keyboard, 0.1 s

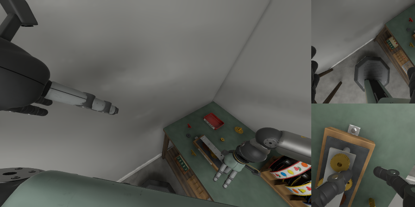R 378 656 135, 0 100 0, -59 0 -80, 31, tips 0 -25 145, 23 102 129, 0 23 146, -23 103 129. L -163 158 139, 6 91 42, 99 0 -15, 126, tips 0 76 145, 23 -74 147, 0 -74 147, -23 -74 147. Base. Camera 751, 0 74 67, 100 0 0

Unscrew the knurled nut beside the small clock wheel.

R> d6 s6 x3
